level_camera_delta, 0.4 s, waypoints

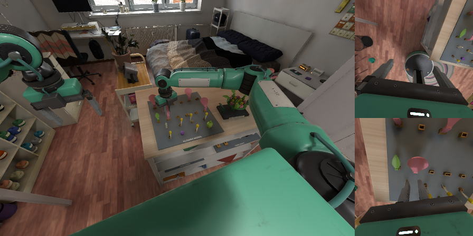R -51 502 474, 3 100 -3, 81 -1 58, 22. L -328 304 264, 0 100 0, 93 0 36, 110. Base. Camera 1447, 1 76 65, 100 -1 0

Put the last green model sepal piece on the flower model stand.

R437548490499537500500 L500500500500500500500 B500500500
